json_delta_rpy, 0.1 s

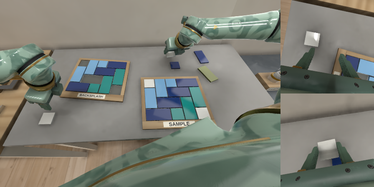R 539 -370 67, 54 -12 -83, -23 -97 -1, 49. L 465 218 76, 18 38 -91, 91 -41 1, 66. Base. Head -23 59. Camera 147 -26 452, 47 -20 -86, -39 -92 0

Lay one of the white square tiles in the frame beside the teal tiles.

{"right": {"position": {"x": -7.2, "y": 27.0, "z": 0.1}, "rotation": {"roll": -0.1, "pitch": 0.5, "yaw": 6.1}, "grip": 0.41}, "left": {"position": {"x": -11.1, "y": 10.8, "z": -5.3}, "rotation": {"roll": 0.2, "pitch": -0.2, "yaw": 0.7}}}
